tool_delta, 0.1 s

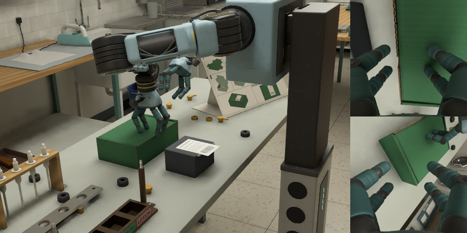R -32 500 1555, -38 71 -59, -67 -66 -35, 51, tips 19 -33 131, 19 34 131, -19 33 131, -19 -33 131. L -99 567 1365, 5 100 -4, -85 6 52, 51, tips 19 33 131, 19 -33 131, -19 -34 131, -19 33 131. Base. Camera 662, -1 36 93, 100 4 0

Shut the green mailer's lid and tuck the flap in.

R523502513499500495500t500500500i500500500m500500500r500500500 L502499491502500499491t500495500i500505500m500505500r500495500 B500500500
